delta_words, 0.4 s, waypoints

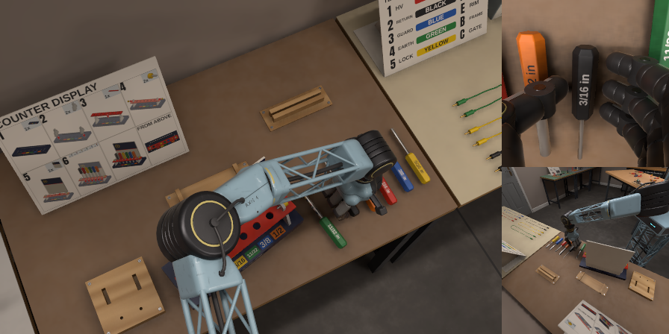R 275 1435 521, -1 100 -1, -90 -1 -44, 35, tips 0 -30 175, 30 28 178, 0 28 178, -30 28 178. Base. Camera 2275, 1 92 39, 100 -1 0

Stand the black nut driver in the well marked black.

R left 1 down 18 away 1 tipaway 0 close 3t500501500i500500500m500500500r500500500 B500500500
